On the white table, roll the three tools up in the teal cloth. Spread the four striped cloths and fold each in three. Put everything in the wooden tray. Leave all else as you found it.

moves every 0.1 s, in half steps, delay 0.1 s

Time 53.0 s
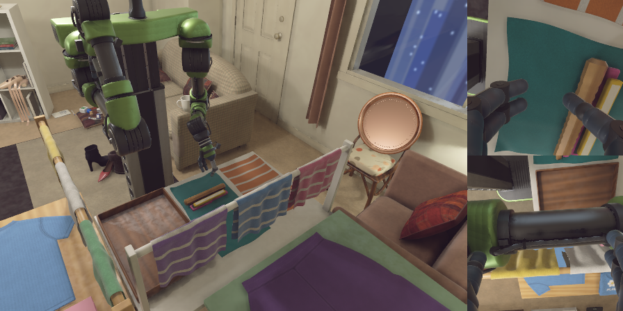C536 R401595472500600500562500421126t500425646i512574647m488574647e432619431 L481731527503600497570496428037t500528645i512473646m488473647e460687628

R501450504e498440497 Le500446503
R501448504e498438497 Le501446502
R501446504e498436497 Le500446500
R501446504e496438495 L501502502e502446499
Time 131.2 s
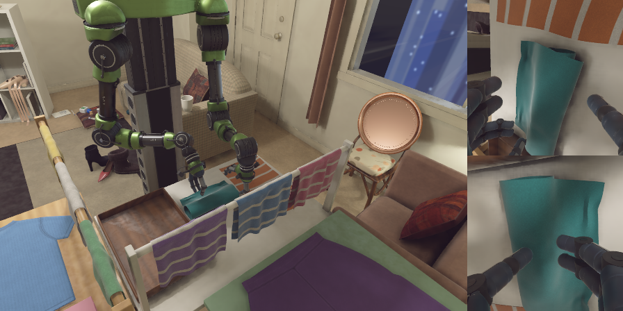C536 R473729492512598485440519578030t500476645i512522647m488523647e370681524 L513720498470587538558549435094t500556645i512445647m488445647e489681567

R486480496507500505500t500499500i500502500m500502500 L498498530478498482500m500499500
R487482493507500505500t500493500i500507500m500507500 L498500530479500483500i500499500
R483484491507500505500t500499500i500502500m500502500 L497500528480500485500t500501500i500499500m500498500
R481484489508500507500t500493500i500508500m500507500 L495502529480500485500
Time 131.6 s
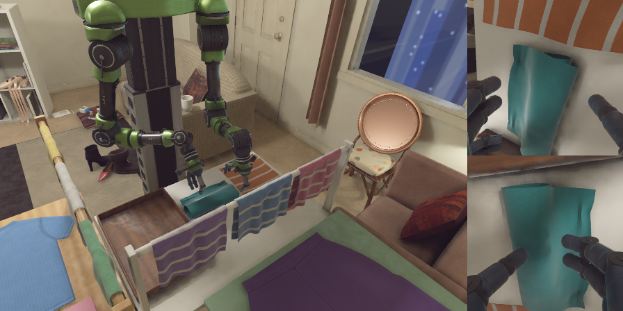C536 R471725491509599489440515578040t500471645i512528647m488528647e371681525 L513720502479594527563535430096t500557645i512444647m488444647e485683578

R480484488508500507500t500499500i500502500m500501500 L495502529480500485500i500499500
R479484486508500507500t500493500i500507500m500507500 L494502531480500485500i500499500
R478486485507500505500t500498500i500501500m500502500 L494500531482500486500t500501500i500498500
R474486483507500505500t500492500i500508500m500508500 L491500530482500486500i500499500
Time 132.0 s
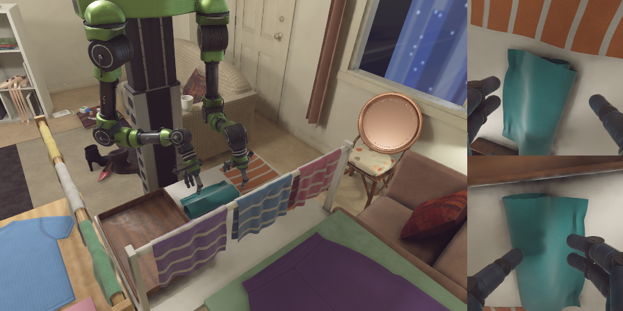C536 R468723488506600493439509579050t500466645i512533647m488533647e371681527 L513720507487598517565521427097t500558645i512443647m488443647e481684589

R471488482508500507500t500499500i500502500m500502500 L491500530480500485500t500501500i500499500m500499500
R471488480508500507500t500492500i500508500m500508500 L491502530480500485500
R471490480508500507500t500499500i500502500m500502500 L489502532480500485500
R474494480507500505500t500494500i500506500m500506500 L491502527482500486500
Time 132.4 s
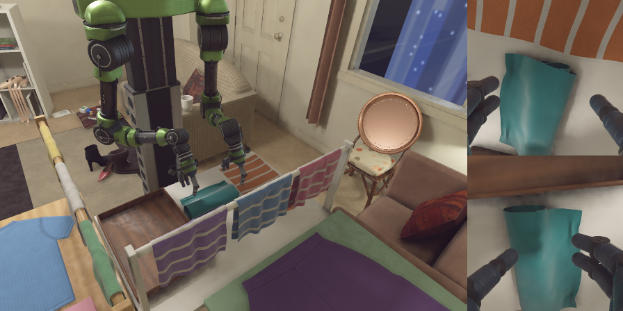C536 R463721485502600498439503579062t500460646i512539647m488539647e371681529 L512720511495600506566508426099t500559645i512443647m488443647e477683601

R476496483504500505500 L490500523486500488500
R484498490502500503500t500496500 L494500515
hold
L498502504
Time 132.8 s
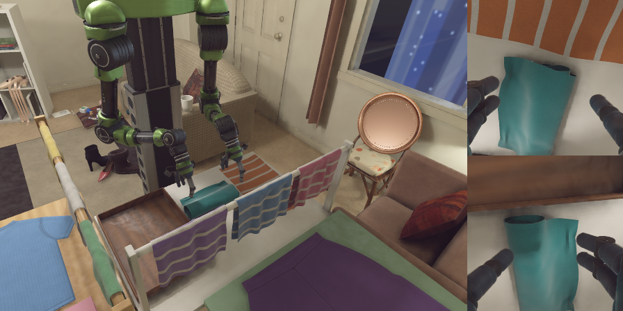C536 R460720483500600500439500579069t500456646i512542647m488542647e371681531 L511719514500600500567500425099t500559645i512443647m488443647e476681608

hold
hold
R498498501 L498500501
R498488501e503488500 L498488501e500486500
R498470501e503470500 L498472501e500468500
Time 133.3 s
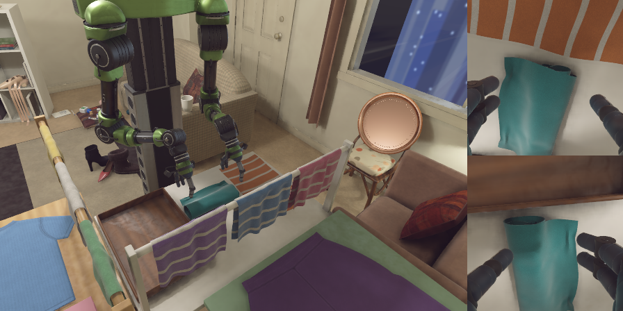C536 R460720483500600500439500579069t500456646i512542647m488542647e371680531 L511719514500600500567500425099t500559645i512443647m488443647e475681608

R500454500e503454500 L500454500e500452500
R500448500e503446500 L500448500e500444500
R500456500e502452499 L498454501e500450500
R498472501e502468499 L498472501e500468500
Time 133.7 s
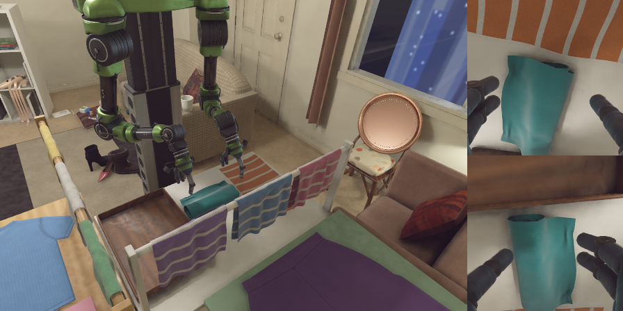C536 R460713483500600500439500579069t500456646i512542647m488542647e372675531 L511713514500600500566500425099t500559645i512443647m488443647e475675608

hold
hold
hold
hold
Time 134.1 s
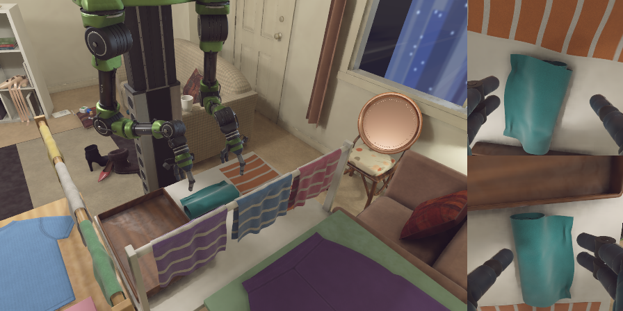C536 R460710483500600500439500579069t500456646i512542647m488542647e371671531 L510710514500600500567500425099t500559645i512443647m488443647e475671608

R512510506t500498500i500502500m500502500 L502500506t500499500i500501500m500501500
R527518512t500496500i500505500m500505500 L506498511499498498500t500496501i500502500m500502500
R549532520t500496500 L509496518499496498500t500497500
R565540525501502502500t500496500i500504500m500504500 L510496523500494500500t500496500i500502500m500502500
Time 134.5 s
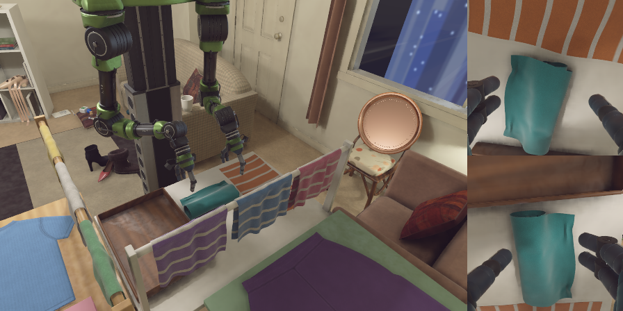C536 R464712484500600500439500579076t500453646i512546647m488546647e373671529 L511709515500600500567500426095t500556646i512444647m488444647e475671609

R572546527t500495500i500504500m500504500 L513496526500492500500t500491500i500506500m500506500
R575548527i500504500m500504500 L513496526500492500500t500496500i500504500m500504500
R570548527502502499500t500495500i500506500m500505500 L513496526500492500500t500498500i500504500m500504500
R563548524502504499500t500496500m500505500 L511494527500492500500t500498500m500501500
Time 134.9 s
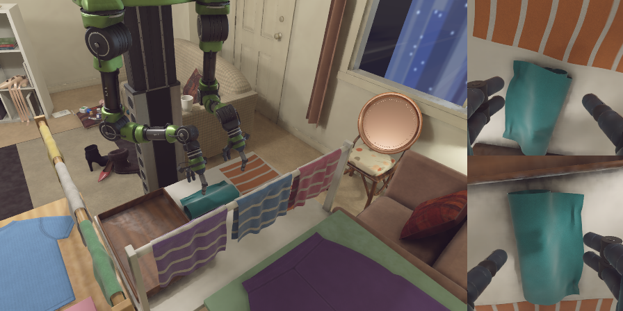C536 R475719488499600500440499580086t500448646i512551647m488550647e382673524 L513708519500600500570500429085t500550646i512448647m488448647e473670612

R553546522t500495500i500506500m500506500 L510494525500492500500t500492500i500506500m500505500
R545544518t500496500 L510496525500492500500t500496500i500504500
R534542514501502502500t500496500i500504500m500504500 L509496524t500498500i500504500m500504500
R526542510t500497500 L507496522500494500500t500497500i500504500m500504500
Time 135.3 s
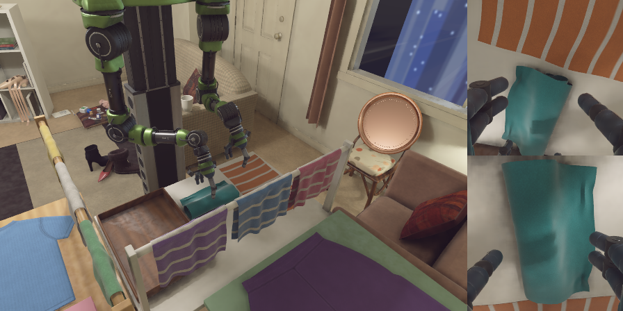C536 R483726491499600501441499581097t500443646i512556647m488556647e389674522 L515707523500600500573500432075t500545646i512453647m488453647e471670614

R517540509 L507496522499494498500i500505500m500504500
R513540507 L506496521500492500500t500496500i500505500m500504500
R511538507 L506496521500492500500t500496500i500505500m500505500
R509538505 L506496521500492500500t500495500i500505500m500505500
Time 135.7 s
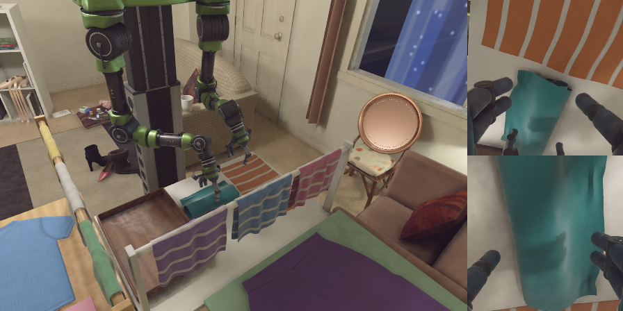C536 R486733493498600501442498581099t500441646i512557647m488557647e392674522 L516707526500600500576500435066t500541646i512459647m488457647e469669615

R509538505 L506496521500492500500t500495500i500505500m500505500
R508536504 L505496519500492500500t500495500i500505500m500505500
R507536505 L505496519500492500500t500495500i500505500m500505500
R505534503 L504496518502492499500t500495500i500505500m500505500
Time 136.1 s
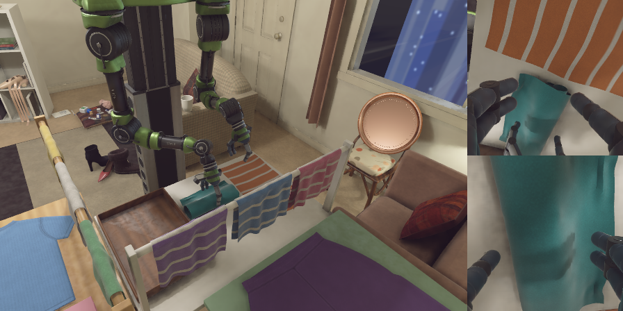C536 R488738493498600501441498581099t500441646i512557647m488557647e394674521 L518706529500600499578500438054t500535646i512464647m488463647e468668617

R502534503 L504496518t500495500i500505500m500505500
R501532502 L502496516500494500500t500495500i500505500m500505500
R501528502 L501498514500494500500i500505500m500506500
R501522502 L502498512t500496499i500503499m500503499
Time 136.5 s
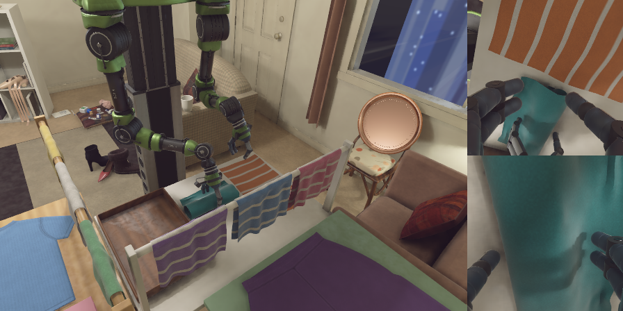C536 R488743493498600501441498581099t500441646i512557647m488557647e395674521 L518705532500600500581500441043t500530646i512470647m488469647e467668618

L501500507499496498500t500492498i500507499m500506499
Lt500501500i500501500m500502500
Lt500503500
hold
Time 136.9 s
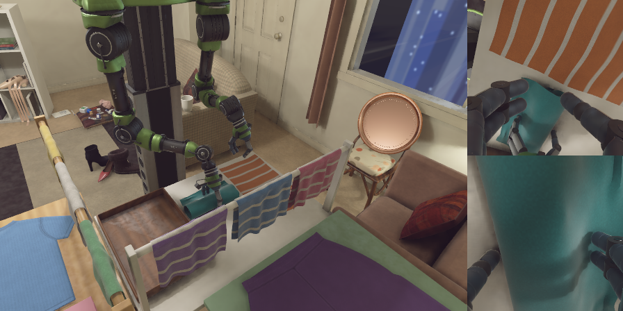C536 R488745494498600501441498581099t500441646i512557647m488557647e395674521 L519705532500600499582499442038t500528645i512473647m488472647e466667619

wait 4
L497502502
hold
hold
hold
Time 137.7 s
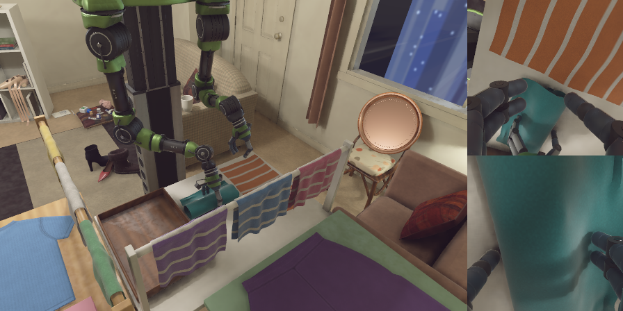C536 R488745494498600501441498581099t500441646i512557647m488557647e395674521 L518705533500600499582499442040t500529645i512472647m488472647e466667619

Rt500503500i500497500m500498500
Rt500504500i500496500m500497500
Rt500504500
Rt500504500i500496500m500497500
Rt500504500i500496500m500497500
Rt500504500i500496500m500497500
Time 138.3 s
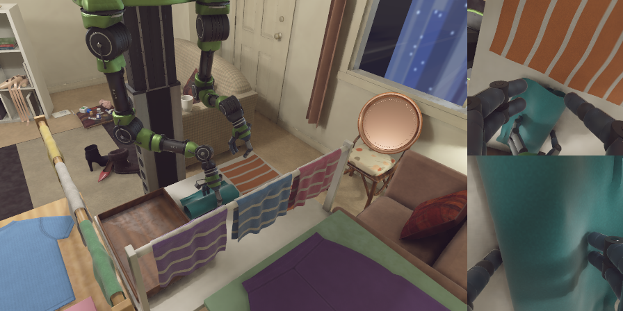C536 R488745494498600501441498581089t500447646i512552647m488554647e395674521 L518705533500600499582499442040t500529645i512472647m488472647e466667619

Rt500504500i500496500m500496500
Rt500504500i500496500
Rt500504500i500496500m500496500
Rt500505500i500496500m500496500
Rt500505500i500496500m500496500
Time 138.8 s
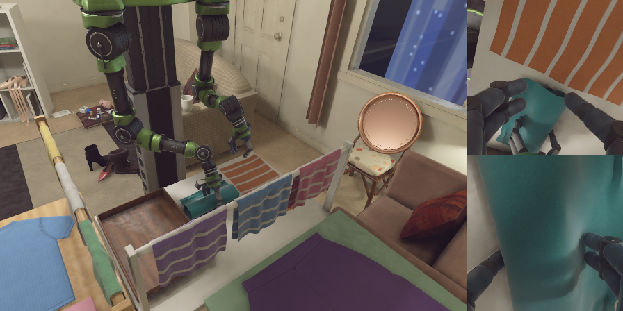C536 R488745494498600501441498581079t500452646i512547647m488549647e395674521 L518705533500600499582499442040t500529645i512472647m488472647e466667619

Rt500505500i500496500m500496500
Rt500505500i500495500m500496500
Rt500505500i500495500m500496500
Rt500505500i500495500m500496500
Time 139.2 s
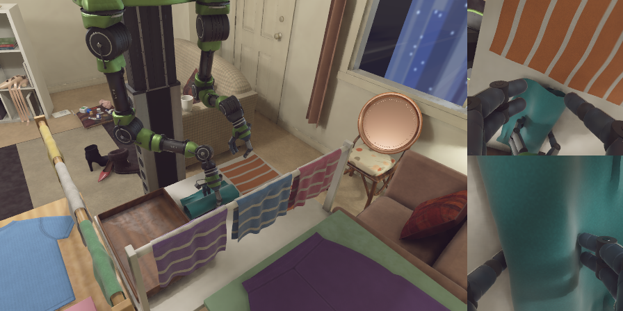C536 R488745493498600501441498581069t500457646i512542647m488545647e395674521 L518705533500600499582499442040t500529645i512472647m488472647e466667619

Rt500505500i500495500m500496500
Rt500505500i500495500m500495500
Rt500505500i500495500m500495500
Rt500505500i500495500m500495500
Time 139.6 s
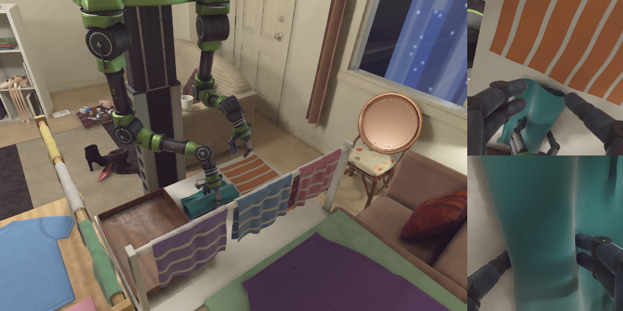C536 R488745494498600501441498581061t500461646i512538647m488540647e395674521 L518705533500600499582499442040t500529645i512472647m488472647e466667619

Rt500505500i500495500m500495500
Rt500505499i500495499m500495499
Rt500501499i500495499m500495499
Rm500495499
Rt500501500i500495500m500495500
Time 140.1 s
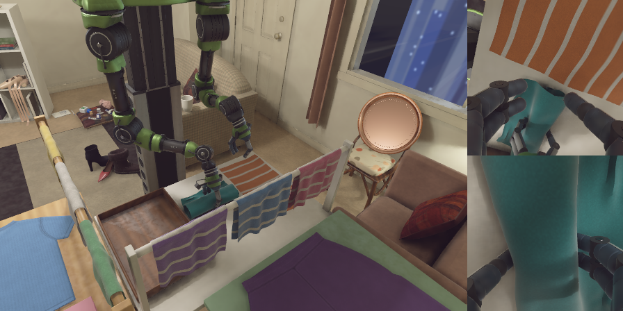C536 R488745494498600501441498581058t500462646i512536647m488537647e395674521 L518705533500600499582499442040t500529645i512472647m488472647e466667619

Rt500501500i500495500m500495500
Rt500501500i500495500m500495500
Rt500501500i500495500m500495500
Rt500501500i500494500m500495500
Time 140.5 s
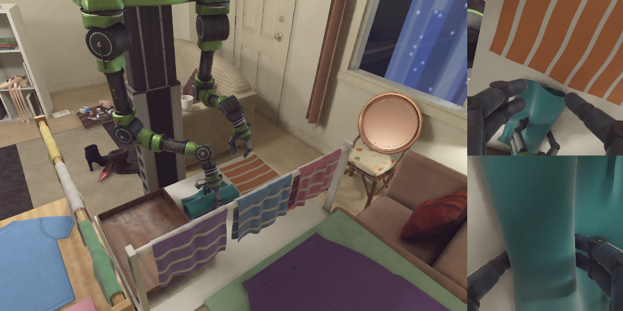C536 R488745494498600501441498581058t500460646i512534647m488535647e395674521 L518705533500600499582499442040t500529645i512472647m488472647e466667619

Rt500501500m500494500
Rt500500499i500494499
Ri500493499m500494499
Rt500501500m500494499
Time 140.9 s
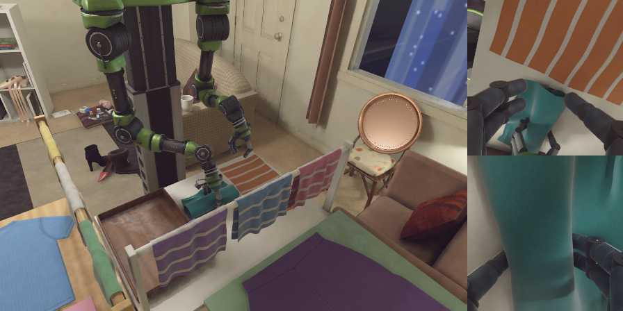C536 R488745494498600501441498581059t500457645i512532647m488533647e395674521 L518705533500600499582499442040t500529645i512472647m488472647e466667619

Rt500501500m500494499
Rt500501500i500494499
Rt500501500m500494499
Rt500501500i500494499
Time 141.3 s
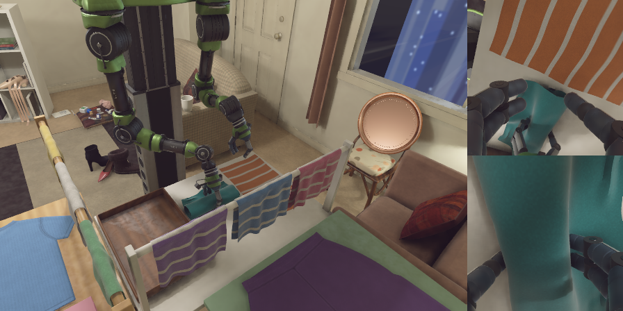C536 R488745494498600501441498581058t500455645i512529647m488531647e395674521 L518705533500600499582499442040t500529645i512472647m488472647e466667619

Rt500501501i500494500m500494500
hold
Rt500501500i500494500m500494500
Rt500499500i500493499m500493499
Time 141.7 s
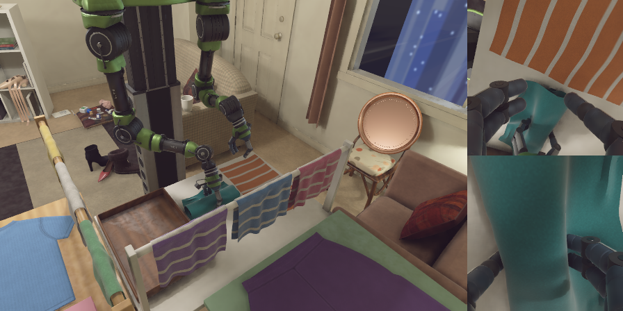C536 R488745494498600501441498581059t500453646i512527647m488528647e395674521 L518705533500600499582499442040t500529645i512472647m488472647e466667619

Ri500493499m500493499
Ri500493499m500493499
Rt500500499i500493499m500493499
Rt500500499i500493499m500493499
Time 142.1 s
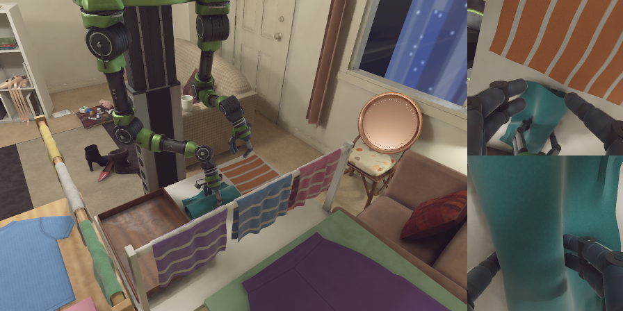C536 R488745494498600501441498581059t500449646i512524647m488525647e395674521 L518705533500600499582499442040t500529645i512472647m488472647e466667619

Rt500501500i500493499m500493499
Ri500493499m500493499
Ri500493499
Rt500502501i500493499m500493499
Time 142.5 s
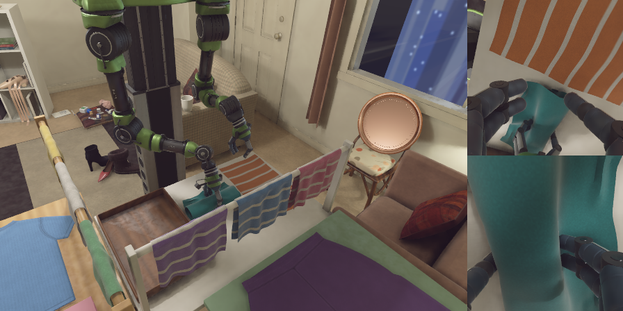C536 R488745494498600501441498581058t500446645i512520647m488522647e395674521 L518705533500600499582499442040t500529645i512472647m488472647e466667619

Ri500498499m500493499
Rt500502501m500493499
Rt500502500m500496499
Rt500507501i500494499m500494498
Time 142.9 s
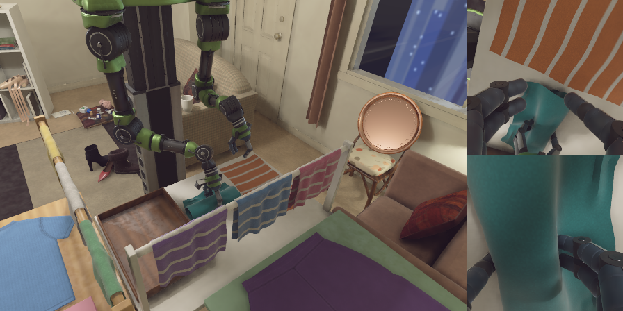C536 R488745494498600501441498581059t500444645i512519647m488520648e395674521 L518705533500600499582499442040t500529645i512472647m488472647e466667619

Rt500513500i500490497m500490496
Rt500517500i500487496m500487495
hold
hold
hold
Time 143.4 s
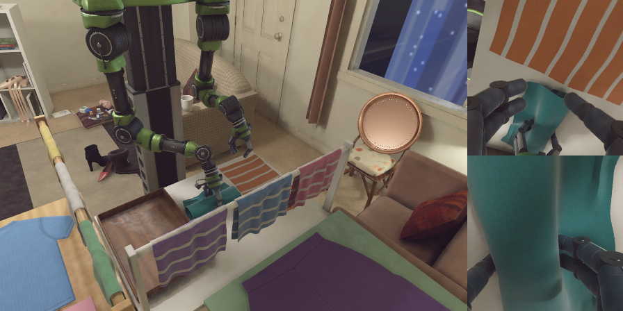C536 R488745494498600501441498581057t500446645i512519647m488520647e395674521 L518705533500600499582499442040t500529645i512472647m488472647e466667619

R498500501
R500496500
R499490498502500499500
R499484498
R497478500503500500500
R496474501
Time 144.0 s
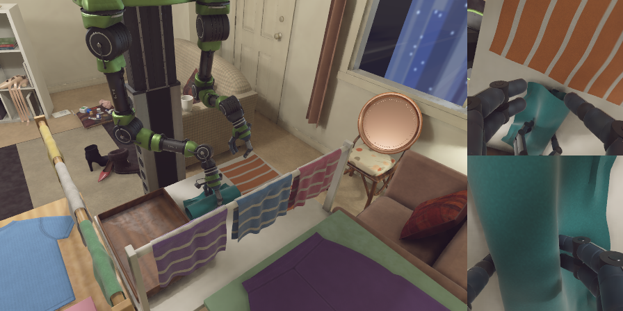C536 R488742493499600502441497581057t500446645i512519647m488520647e395674521 L518705533500600499582499442040t500529645i512472647m488472647e466667619

R496470498502502503500
R495468497507504505500
R493466495508504507500
R492462493508506507500
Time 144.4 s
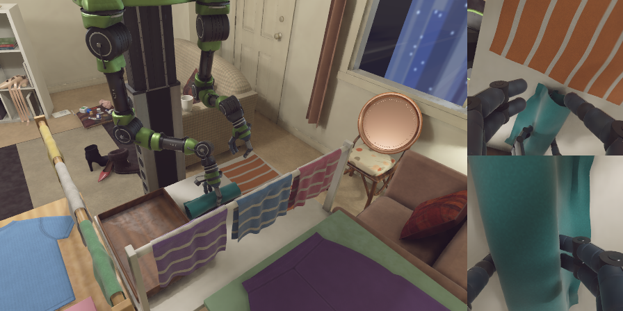C536 R488737493496600505443494582057t500446645i512519647m488519647e395674521 L518705533500600499582499442040t500529645i512472647m488472647e466667619

R491460492508506507500
R490458490508506507500
R489462493508504504500
R491470495505502503500
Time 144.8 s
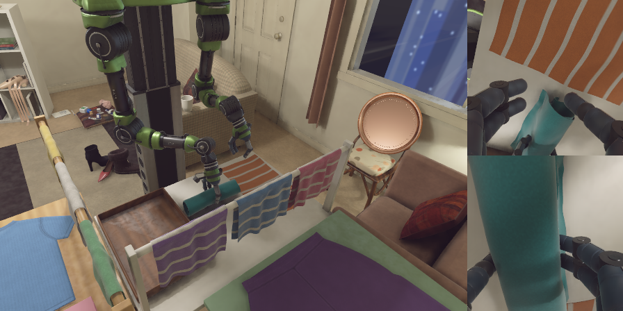C536 R486731491493599510446488583056t500446645i512519647m488519647e396674521 L518705533500600499582499442040t500529645i512472647m488472647e466667619

R493480498504502502500
hold
hold
hold
